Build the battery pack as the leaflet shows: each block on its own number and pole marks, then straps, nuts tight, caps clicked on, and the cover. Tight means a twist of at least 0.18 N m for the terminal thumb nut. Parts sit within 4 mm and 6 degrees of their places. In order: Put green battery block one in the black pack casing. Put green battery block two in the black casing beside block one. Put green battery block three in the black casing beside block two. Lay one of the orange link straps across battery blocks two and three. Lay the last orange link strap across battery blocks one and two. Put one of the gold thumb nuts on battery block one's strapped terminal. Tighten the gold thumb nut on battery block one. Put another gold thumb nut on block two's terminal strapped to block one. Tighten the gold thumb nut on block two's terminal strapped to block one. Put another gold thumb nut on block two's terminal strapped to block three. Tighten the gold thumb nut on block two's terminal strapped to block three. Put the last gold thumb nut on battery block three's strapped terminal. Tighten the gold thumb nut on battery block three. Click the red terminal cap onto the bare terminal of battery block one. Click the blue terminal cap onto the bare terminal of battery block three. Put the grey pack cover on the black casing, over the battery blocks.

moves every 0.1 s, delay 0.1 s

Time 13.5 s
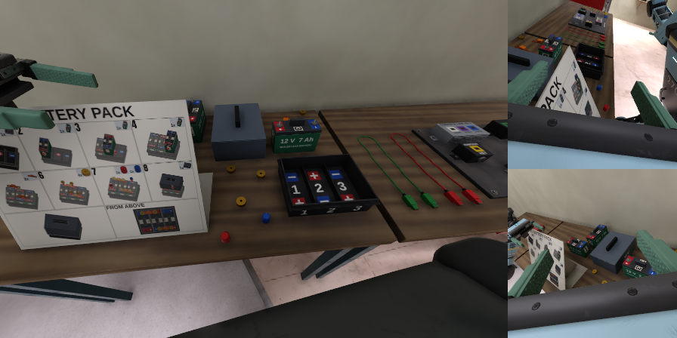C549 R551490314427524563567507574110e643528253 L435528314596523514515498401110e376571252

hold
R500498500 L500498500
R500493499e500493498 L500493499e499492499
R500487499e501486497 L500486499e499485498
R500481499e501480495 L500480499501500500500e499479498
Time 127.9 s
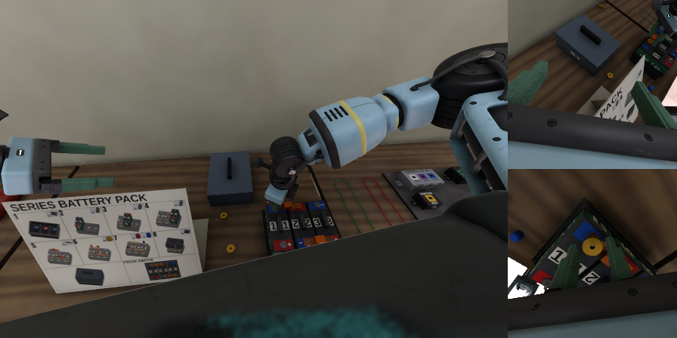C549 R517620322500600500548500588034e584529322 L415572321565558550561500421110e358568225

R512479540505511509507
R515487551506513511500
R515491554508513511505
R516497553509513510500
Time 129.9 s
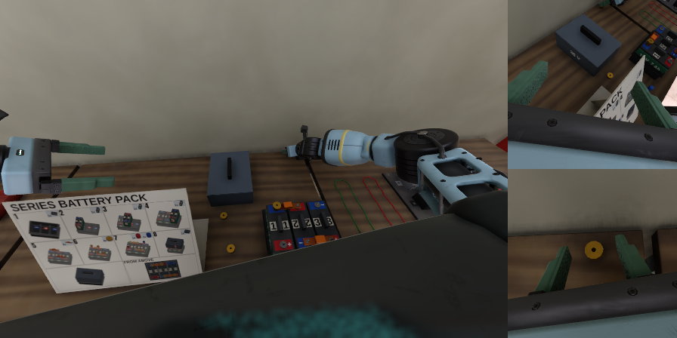C549 R543646410481571568596500527059e589563319 L415572321565558550561500421110e358568225

hold
R499501500500500500491
R499505502
R499509503500500500492
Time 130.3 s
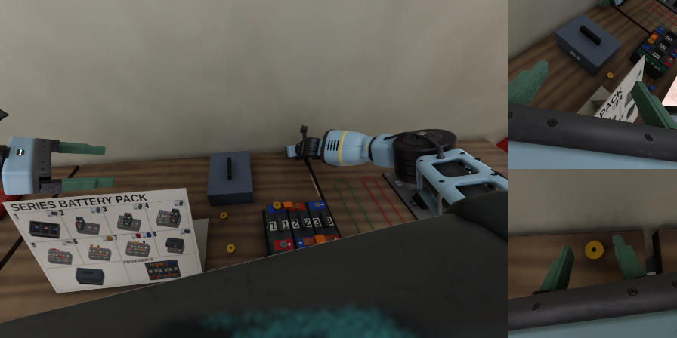C549 R543646410481571568596500527052e589564319 L415572321565558550561500421110e358568225

R500510502
R500508501500500500497
R500507501
R500505500500500500460
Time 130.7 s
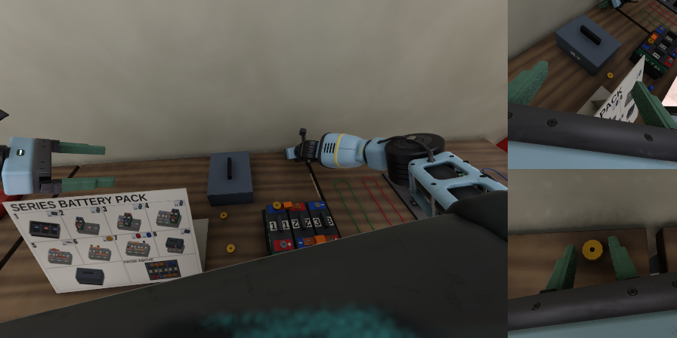C549 R543650411481571568596500527041e586567320 L415572321565558550561500421110e358568225

R500504500
hold
hold
R500500500
R500493500
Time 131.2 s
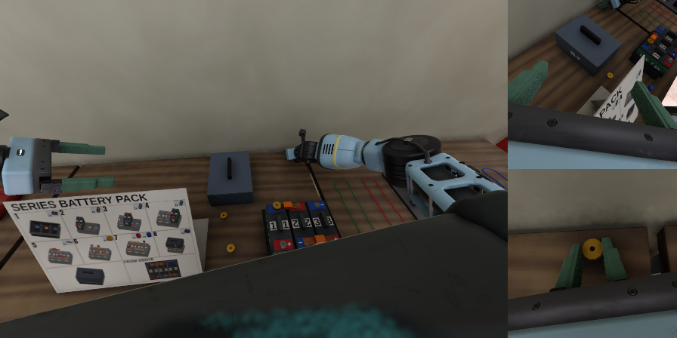C549 R542651411481570568596500527026e585568320 L415572321565558550561500421110e358568225

R500484500
R500472500
R500468499e512476501
R499478499
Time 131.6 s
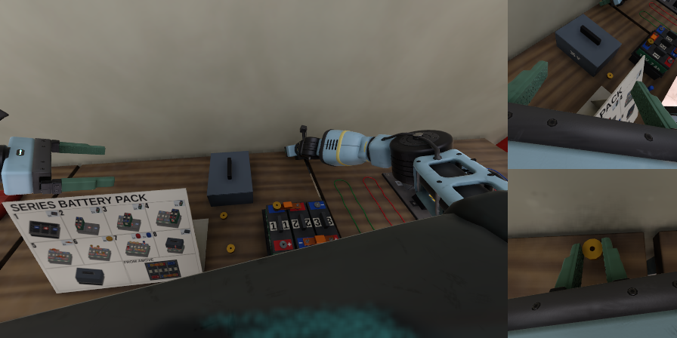C549 R542646411481571568596500527026e589563320 L415572321565558550561500421110e358568225

R500493500
hold
hold
R483489490500492500500
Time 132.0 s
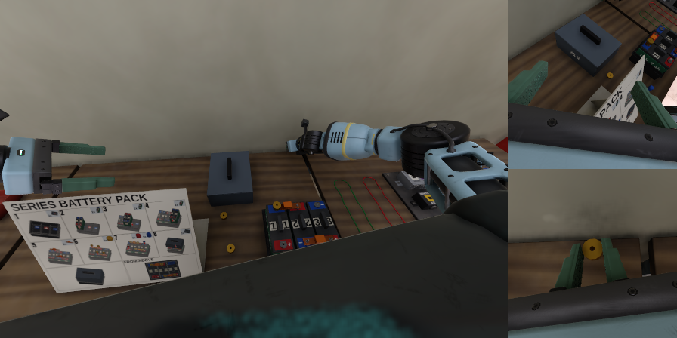C549 R542639411481571568596500527026e590559320 L415572321565558550561500421110e358568225

R467478478500484500500
R463474472500481500500e509476500
R465477469500481500500e507475500
R467479465500481500500
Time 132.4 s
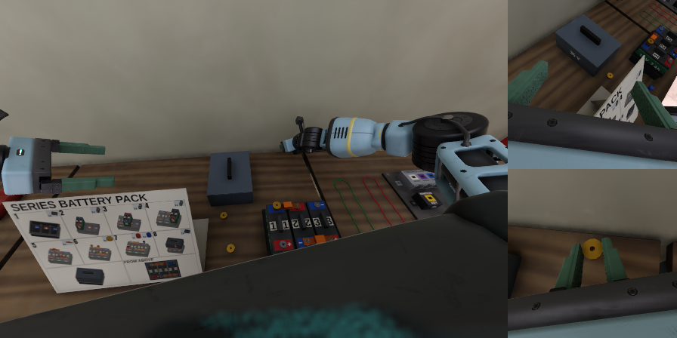C549 R531632404469571564590500545026e593553320 L415572321565557550561500421110e358568225

R470480462499481500500
R473482458499481500500
R477483455500481500500
R483487451500481500500e516488491
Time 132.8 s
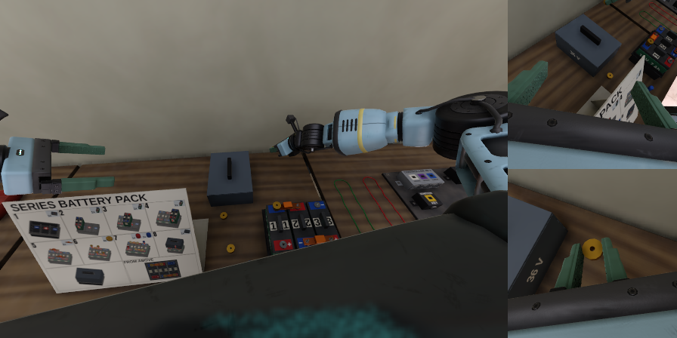C549 R519623390454571554576500565026e597543318 L415572321565557550561500421110e357568225

R488489450499480500500e518491489
R494491449499480500500e521494487
R500493448500481500500e523497485
R507497447500481500500e527503481
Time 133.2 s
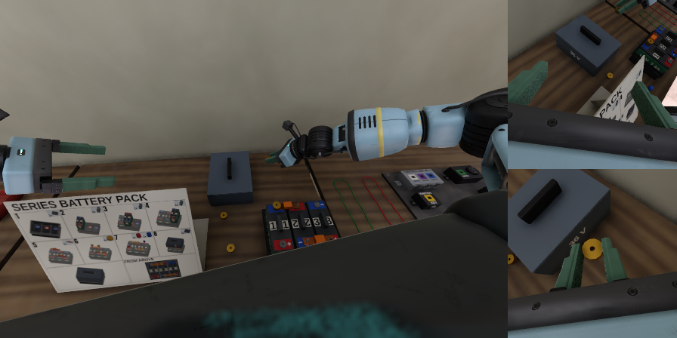C549 R513617366439571536551500586026e605540314 L415572321565557550561500421110e358568225

R512498448500480500500e530508477
R518500450499480500500e531510474
R523501453499481500500
R528502456500481500500
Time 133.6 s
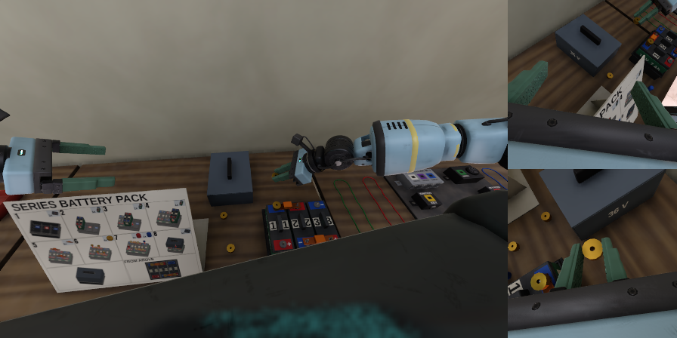C549 R518616344431571518525500597026e618542304 L415572321565557550561500421110e358568225

R531504459500481500500
R530504467499483500500
R525503476499487500500
R515502488500493500500
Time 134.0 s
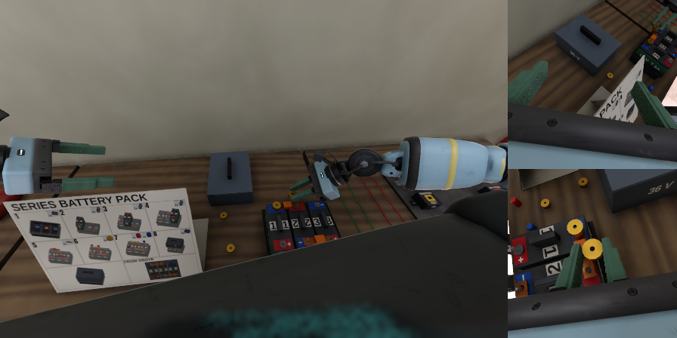C549 R530616327429570499498500600026e629547291 L415572321565557550561500421110e357568225

R505501496
hold
hold
hold
